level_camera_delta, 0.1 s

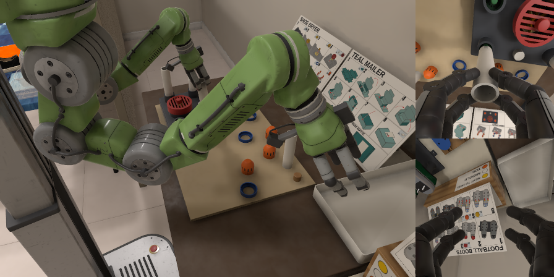R 226 422 392, 56 82 -11, 18 1 98, 60, tips 18 -38 147, 18 38 147, -18 38 147, -18 -38 147. L -61 591 1013, 26 96 11, -41 1 91, 11, tips 20 12 146, 18 -14 146, -18 -11 145, -18 12 145. Base. Camera 839, -4 65 76, 100 6 0

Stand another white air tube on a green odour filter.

R498500499500500500501t500500500i500500500m500500500r500500500 L495507498501500497489t497483492i503526487m504519491r503480491 B500500500
